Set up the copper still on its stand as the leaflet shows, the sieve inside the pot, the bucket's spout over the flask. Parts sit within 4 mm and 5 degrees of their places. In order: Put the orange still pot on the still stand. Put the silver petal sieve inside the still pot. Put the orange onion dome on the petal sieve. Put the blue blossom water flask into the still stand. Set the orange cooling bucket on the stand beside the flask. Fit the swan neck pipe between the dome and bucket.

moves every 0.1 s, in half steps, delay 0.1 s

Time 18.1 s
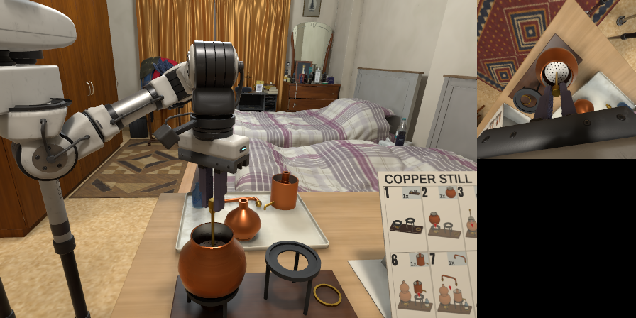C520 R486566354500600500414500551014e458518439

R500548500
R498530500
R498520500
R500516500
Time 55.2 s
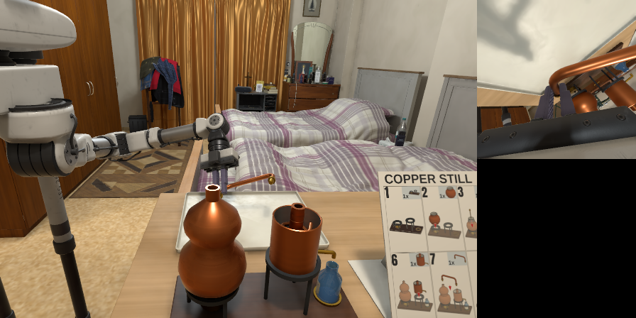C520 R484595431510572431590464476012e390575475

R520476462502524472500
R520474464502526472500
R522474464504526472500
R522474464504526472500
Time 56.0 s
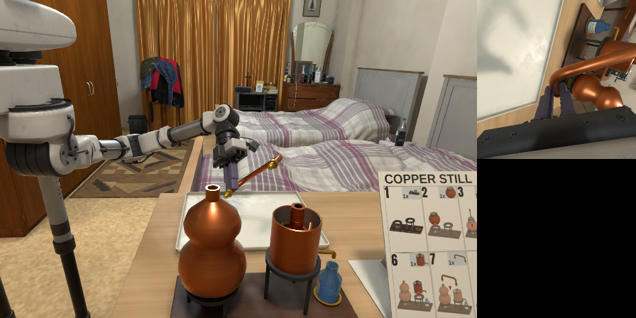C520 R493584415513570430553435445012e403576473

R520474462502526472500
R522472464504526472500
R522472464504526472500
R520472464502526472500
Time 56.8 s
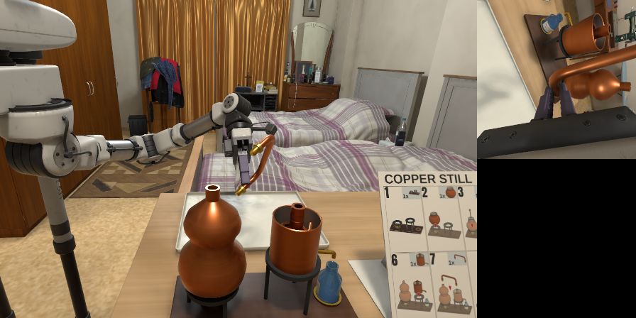C520 R502573399514568428499428431012e419575470

R520470462502526472500
R520470462502526472500
R520470464504526472500
R520470464504526472500
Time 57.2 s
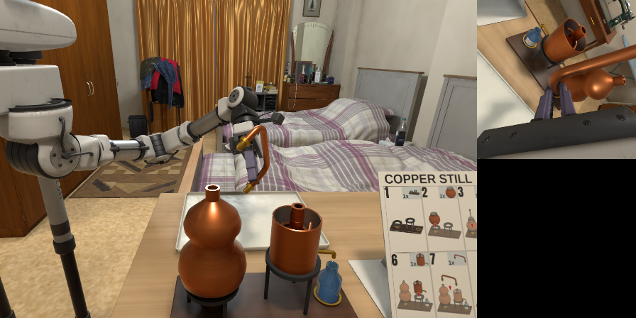C520 R507566390514567427467433433012e430573466

R520470464502524474500
R520470462502524474500
R520470464502526472500
R520470464502526472500
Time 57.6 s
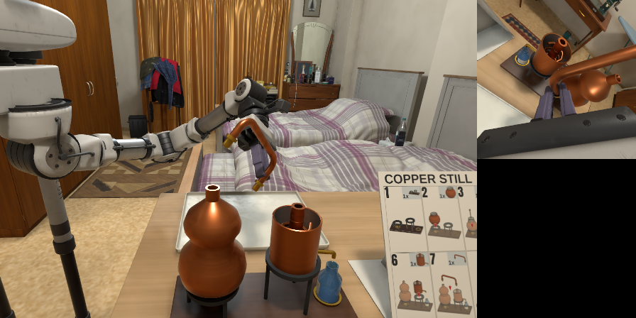C520 R511559382513566426443444440012e439570462

R520470464502526472500
R520470462502526472500
R520470462502524472500
R520470464502524472500
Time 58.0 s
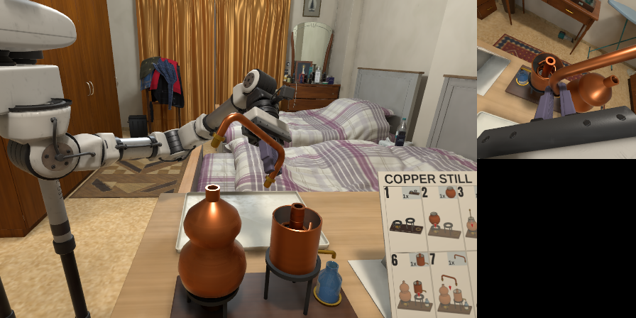C520 R515553375512565425422460453012e447566457

R520470464504526472500
R520472464504526474500
R520474464502524474500
R520476464502524472500
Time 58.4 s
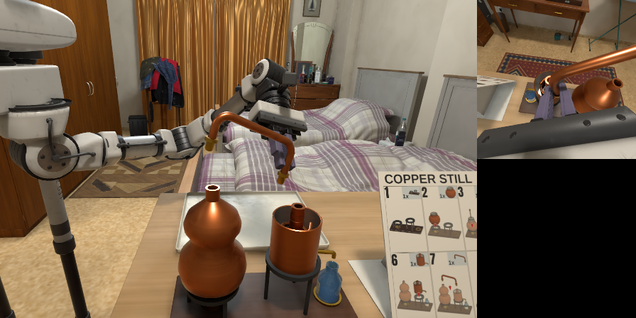C520 R520547367511565424408478468012e455562451

R520484464502526472500
R518492466502524474500
R512510476502516482500
R506524488502508492500
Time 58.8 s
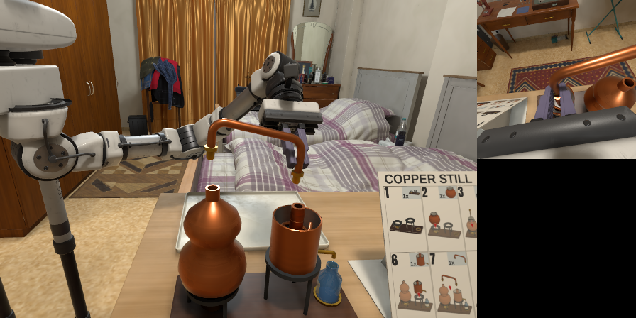C520 R524544360510564424401498485012e460561446

R502520496
hold
hold
hold
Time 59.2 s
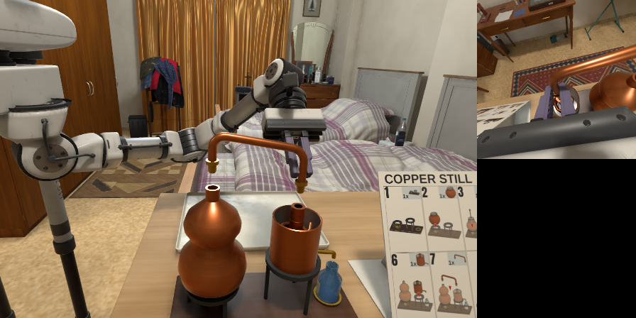C520 R524548359510564424401500487012e460563446

R500506500
R500514498
R500516498498502500500
R500514500
R500514500
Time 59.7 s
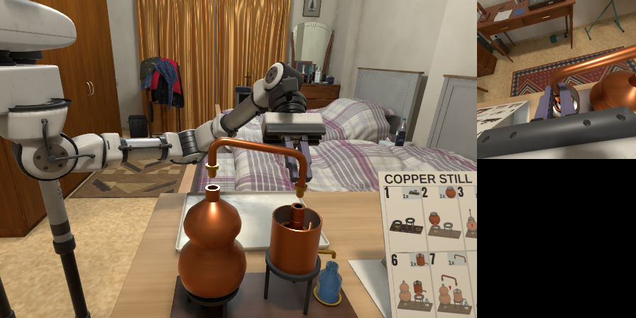C520 R524550358509564424401500488012e459565446

R498516498
R498516498
R500514500
R500512502
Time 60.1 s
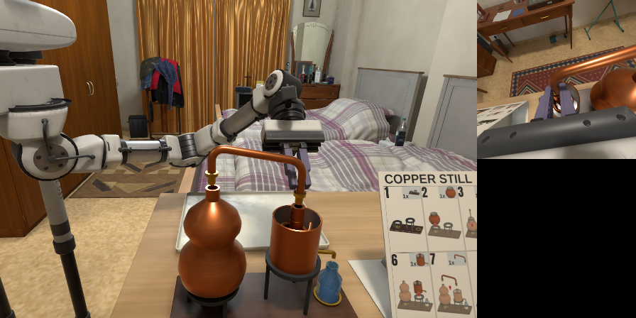C520 R524554358509564423401500488012e458568446

R500514502e500514496
R500514500
R500514500
R500514500
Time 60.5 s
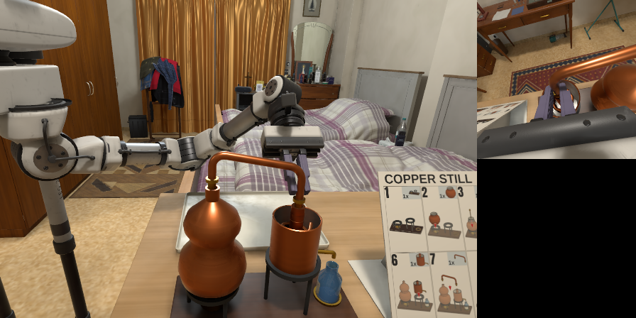C520 R524557358509564423401500488012e458570446

R500512500
R500508500
hold
hold
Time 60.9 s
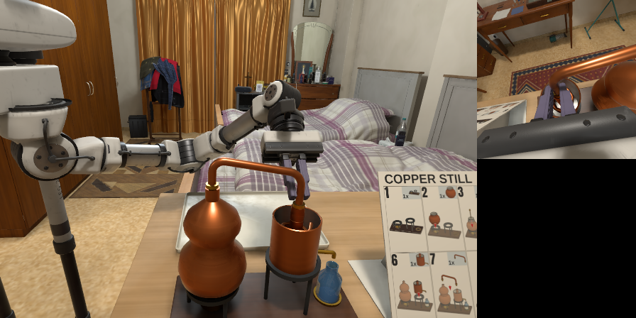C520 R524558358509563423401500488012e457571446

R500504500500500500531
hold
hold
hold
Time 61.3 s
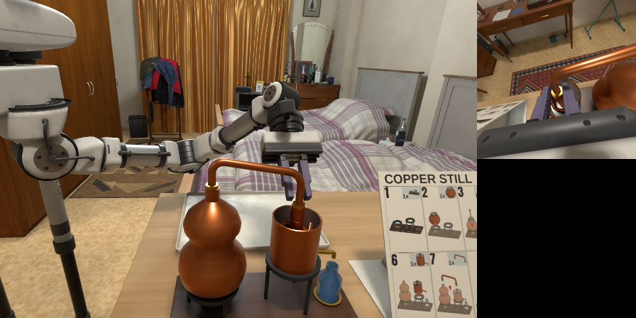C520 R524559358510563423401500488028e457572446

hold
hold
R498492508
R498480524
R496468536
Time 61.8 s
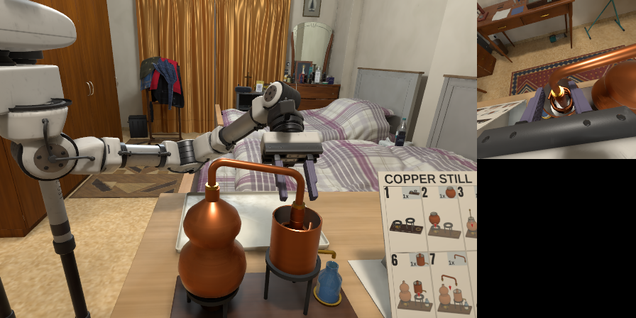C520 R524558359509563423401500488043e457572446

R494456542
R494440544
R494422548
R494410550
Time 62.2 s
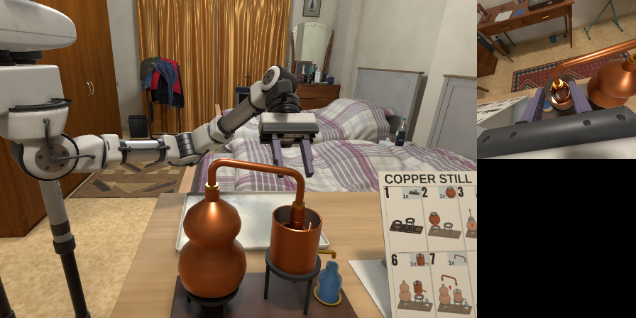C520 R523549367509563423401500488043e456566449

R494408550
R496420540
R496442530
R498466518
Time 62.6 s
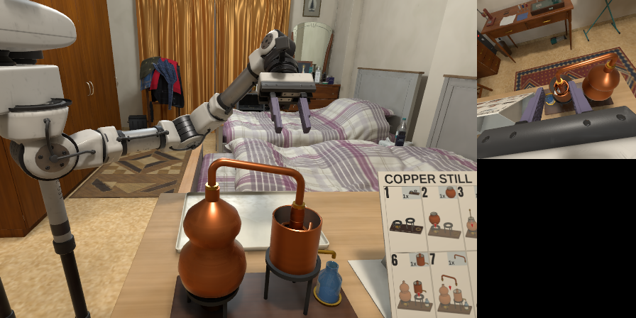C520 R522530378509563423401500488043e456554451

R500486508
hold
hold
hold
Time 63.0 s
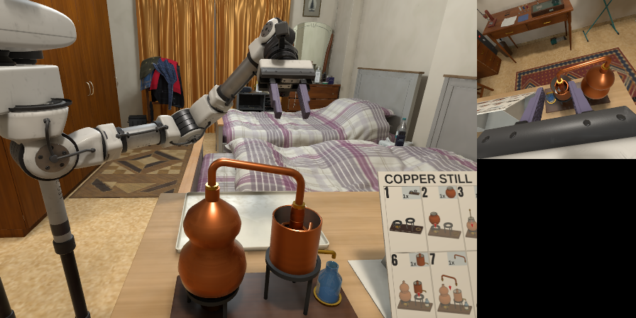C520 R522526380509563423401500488043e456550451

hold
hold
hold
hold
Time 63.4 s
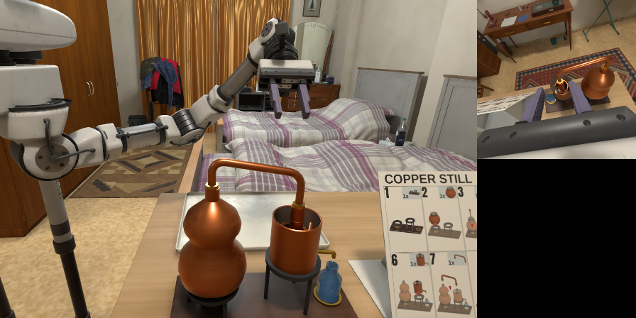C520 R522526380509563423401500488043e456550451

hold
hold
hold
hold
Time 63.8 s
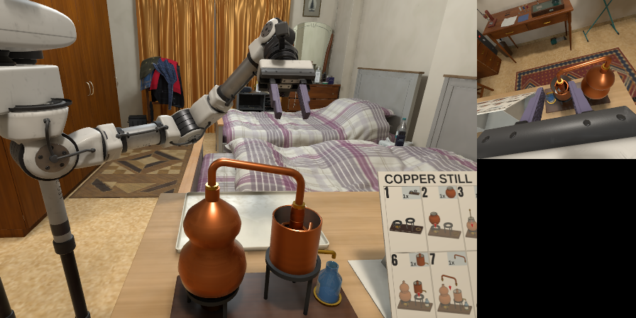C520 R522526380509563423401500488043e456550451

done
